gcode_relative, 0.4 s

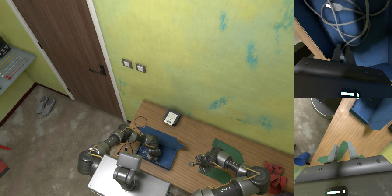R 377 -298 322, -1 16 -99, 71 70 11, 30. L 388 30 27, 0 0 -100, 79 -61 0, 16. Base. Camera -61 -196 1793, 46 25 -85, 41 -91 -5

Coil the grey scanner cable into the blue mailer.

T2 G91 G1 X-0.3 Y0.7 Z-0.1 A0.0 B0.0 C0.0 S12.9
